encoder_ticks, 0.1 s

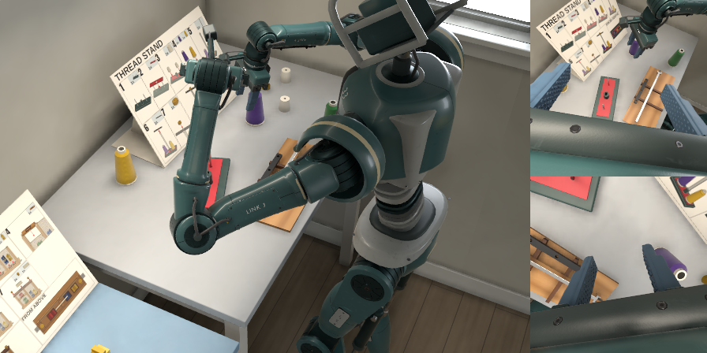R joints 67 30 -66 101 -115 96 3, 492 -94 187, 20 9 -98, 86 -50 13, 56. L joints 63 54 -6 127 -77 93 3, 370 191 486, 47 -67 -57, -86 -49 -14, 110. Torso joints 480. Base. Camera -412 1210 1404, 39 -61 -69, -84 -55 1
2815,2386,1302,3199,734,3143,2082,56,2762,2668,1975,3490,1175,3111,2077,110,480,0,0,2048

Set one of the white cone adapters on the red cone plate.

2780,2445,1318,3237,710,3120,2159,56,2763,2668,1975,3490,1175,3111,2078,110,480,0,0,2048
